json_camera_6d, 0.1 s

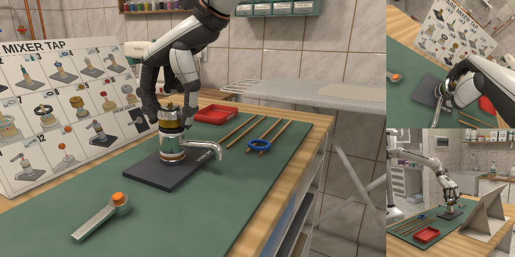R -44 -25 564, 2 94 34, -81 -19 56, 53, tips 21 29 177, 34 104 178, 9 103 178, -14 57 94, -31 55 85. Camera 296, -2 -94 -35
{"arm": {"position": [-0.044, -0.025, 0.564], "rotation": [-0.591, 0.281, -0.756, -0.806, -0.186, 0.562], "gripper": 0.053, "thumb": [0.021, 0.029, 0.177], "index": [0.034, 0.104, 0.178], "middle": [0.009, 0.103, 0.178], "ring": [-0.014, 0.057, 0.094], "little": [-0.031, 0.055, 0.085]}}

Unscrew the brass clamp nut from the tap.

{"arm": {"position": [-0.045, -0.025, 0.565], "rotation": [-0.811, 0.225, -0.540, -0.584, -0.273, 0.764], "gripper": 0.053, "thumb": [0.021, 0.029, 0.177], "index": [0.034, 0.104, 0.178], "middle": [0.009, 0.104, 0.178], "ring": [-0.014, 0.057, 0.094], "little": [-0.030, 0.055, 0.085]}}
